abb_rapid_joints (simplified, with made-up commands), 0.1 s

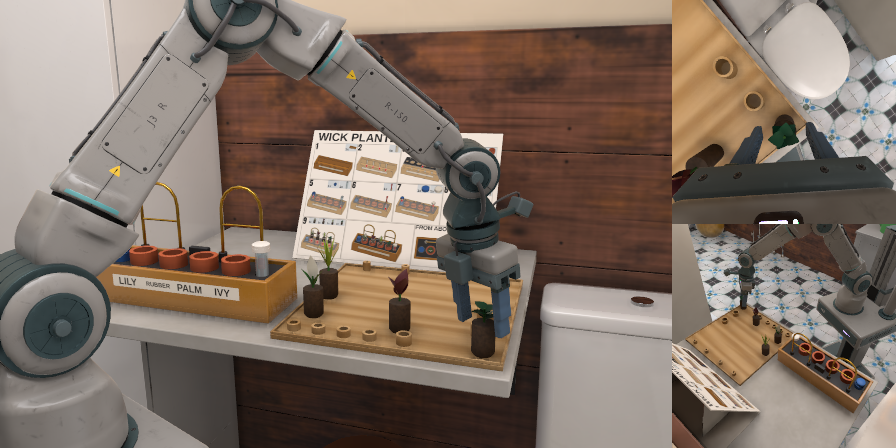R joints 6 34 -26 100 25 42 -30, 569 -231 62, 17 -5 -98, -25 -97 0, 61. Torso joints 491. Camera -190 -641 427, 72 65 -25, 67 -75 -2
MoveAbsJ [6.1,34.1,-25.8,99.5,24.8,41.5,-30.1], v10, fine, tool0;
g_MoveTo 61.0;
Set_torso [491.1];

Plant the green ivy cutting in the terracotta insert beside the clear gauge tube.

g_MoveTo 21.0;
